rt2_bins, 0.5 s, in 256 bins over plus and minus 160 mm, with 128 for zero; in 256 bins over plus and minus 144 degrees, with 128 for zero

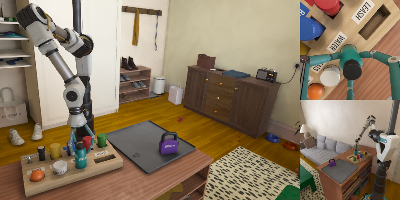R 93 -673 117, 7 -5 -100, 59 -80 8, 47, tips 0 -28 199, 26 16 199, -27 16 199. Base. Camera 278 -1588 738, 13 93 -35, 99 -11 8

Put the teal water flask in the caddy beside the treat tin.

0 129 128 125 128 128 128 208 128 120 130 140 135 132 117 135 132 128 128 128
